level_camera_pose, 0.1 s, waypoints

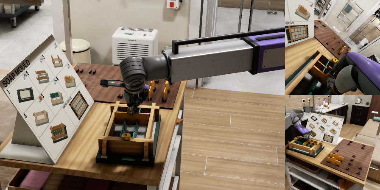R -29 751 1368, 0 100 5, 9 -5 100, 0, tips 16 42 121, 21 57 121, 4 57 122, -8 31 78, -18 32 70. Base. Camera 851, 0 45 89, 100 -1 0
R493688592500600505509495600000t500500500i500500500m500500500r500500500l500500500 B500500500

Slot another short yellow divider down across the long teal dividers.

Rt500508496i500497499m499496498r499500500l500500501 B500501500
